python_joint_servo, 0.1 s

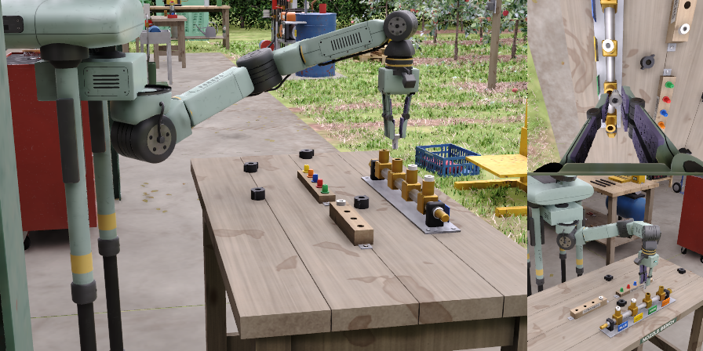R joints -46 108 78 67 77 107 57, 810 113 170, -1 -1 -100, -99 -15 1, 19. Torso joints 606. Base. Camera 473 -1619 518, 1 97 -26, 100 -1 -1
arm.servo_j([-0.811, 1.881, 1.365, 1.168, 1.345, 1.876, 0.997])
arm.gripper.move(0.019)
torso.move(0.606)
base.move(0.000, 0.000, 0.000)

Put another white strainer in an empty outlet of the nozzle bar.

arm.servo_j([-0.791, 1.887, 1.379, 1.097, 1.366, 1.878, 1.055])
arm.gripper.move(0.014)
